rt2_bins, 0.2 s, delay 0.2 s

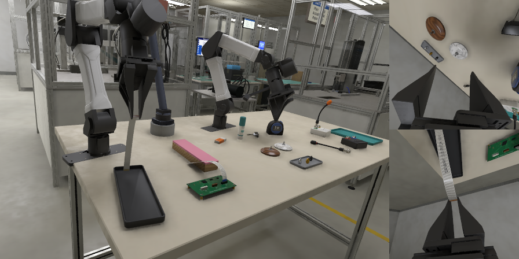R 309 -330 190, 53 -23 -81, 39 92 -1, 15. L 322 322 113, 57 -12 -81, -35 86 -37, 75. Camera 772 -628 330, -65 70 -29, 70 70 10

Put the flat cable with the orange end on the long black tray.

0 147 119 114 128 128 127 208 128 128 128 128 128 128 0
